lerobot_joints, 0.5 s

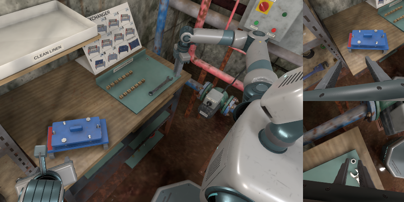R joints 70 84 -77 106 86 -85 -24, 472 -566 41, 0 0 -100, -72 69 0, 27. L joints 70 69 -56 132 -104 70 27, 568 265 200, 52 -37 -77, -58 -82 0, 76. Torso joints 638. Base. Camera 231 381 848, 24 -61 -75, -87 -48 11
{"right_j1.pos": 70.5, "right_j2.pos": 83.7, "right_j3.pos": -76.5, "right_j4.pos": 106.0, "right_j5.pos": 86.3, "right_j6.pos": -84.9, "right_j7.pos": -24.0, "right_grip.pos": 21, "left_j1.pos": 69.6, "left_j2.pos": 68.8, "left_j3.pos": -56.4, "left_j4.pos": 131.7, "left_j5.pos": -103.6, "left_j6.pos": 69.5, "left_j7.pos": 27.0, "left_grip.pos": 59, "t1.pos": 637.6, "forward.pos": 0.0, "left.pos": 0.0, "turn_left.pos": 0.0}

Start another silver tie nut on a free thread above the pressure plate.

{"right_j1.pos": 68.8, "right_j2.pos": 83.4, "right_j3.pos": -77.3, "right_j4.pos": 105.6, "right_j5.pos": 85.4, "right_j6.pos": -82.5, "right_j7.pos": -23.9, "right_grip.pos": 21, "left_j1.pos": 69.6, "left_j2.pos": 68.8, "left_j3.pos": -56.4, "left_j4.pos": 131.7, "left_j5.pos": -103.6, "left_j6.pos": 69.5, "left_j7.pos": 27.0, "left_grip.pos": 59, "t1.pos": 637.6, "forward.pos": 0.0, "left.pos": 0.0, "turn_left.pos": 0.0}
